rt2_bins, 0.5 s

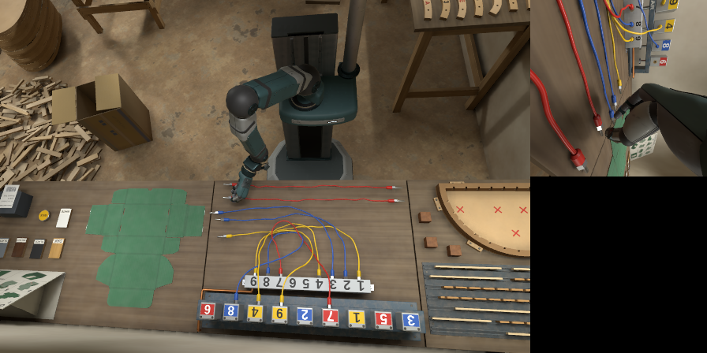R 407 -318 46, 6 -70 -71, 100 1 7, 12, tips 15 28 124, 16 66 126, 6 43 74. Base. Camera 856 31 1388, -37 -14 -92, -5 99 -14

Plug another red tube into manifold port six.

0 128 128 101 135 129 126 225 128 128 128 128 128 128 128 128 128 128 128 128
